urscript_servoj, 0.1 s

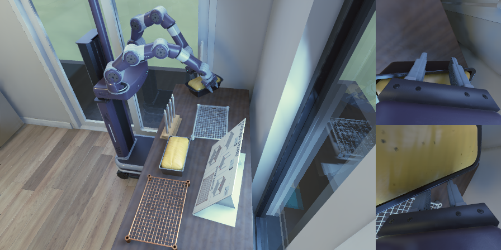R joints -14 50 18 60 38 34 32, 630 30 988, 29 42 -86, 64 58 50, 37. L joints -12 19 35 92 -36 22 0, 502 148 986, 30 16 -94, 64 70 32, 50. Torso joints 768. Base. Camera 691 -1231 1851, -14 71 -69, 98 17 -2
servoj([-0.2433, 0.8722, 0.3142, 1.0461, 0.6600, 0.5871, 0.5506]) # right
rq_move(154) # right
servoj([-0.2038, 0.3364, 0.6153, 1.6050, -0.6245, 0.3819, 0.0005]) # left
rq_move(119) # left
set_torso([0.768])
set_base([0.000, 0.000, 0.0000])

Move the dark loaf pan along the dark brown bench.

servoj([-0.2511, 0.8591, 0.3262, 1.0601, 0.6832, 0.5911, 0.5348]) # right
servoj([-0.2074, 0.3436, 0.5979, 1.5970, -0.5943, 0.3754, -0.0132]) # left
rq_move(122) # left
set_base([0.000, 0.000, 0.0001])
